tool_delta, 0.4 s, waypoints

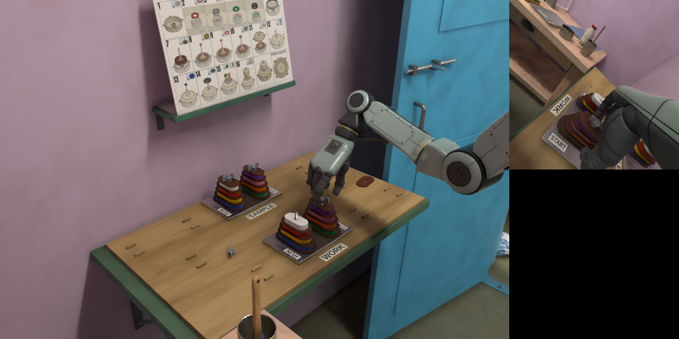R 186 662 1105, -9 99 5, -70 -3 -71, 44, tips 19 13 145, 19 100 147, 8 52 89, -13 49 79. Base. Camera 777, -1 46 89, 100 2 0

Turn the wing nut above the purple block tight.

R504491492504511516505t502496504i500502503m500500500r500500500 B500500500
